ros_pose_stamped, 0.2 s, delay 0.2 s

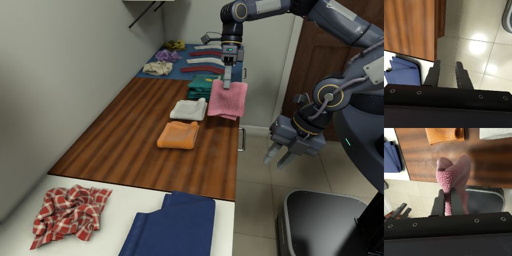R 582 0 987, 0 43 -90, 0 -90 -43, 10. L 431 263 912, 34 0 -94, -94 0 -34, 28. Base. Camera 539 720 1349, 18 -77 -61, -98 -21 -3
right_pose: {position: {x: 0.5815, y: -0.0003, z: 0.9874}, orientation: {x: -0.976, y: -0.002, z: -0.001, w: 0.220}}
right_gripper: {position: 0.0098}
left_pose: {position: {x: 0.4306, y: 0.2629, z: 0.9124}, orientation: {x: -0.698, y: 0.695, z: -0.123, w: 0.123}}
left_gripper: {position: 0.0284}
base: {forward: 0.0000, left: 0.0000, turn_left: 0.000}

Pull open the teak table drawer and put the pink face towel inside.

right_pose: {position: {x: 0.5822, y: -0.0005, z: 0.9869}, orientation: {x: -0.976, y: -0.001, z: 0.000, w: 0.220}}
right_gripper: {position: 0.0053}
left_pose: {position: {x: 0.4313, y: 0.2628, z: 0.9120}, orientation: {x: -0.698, y: 0.695, z: -0.123, w: 0.122}}
base: {forward: -0.0562, left: 0.0000, turn_left: 0.000}
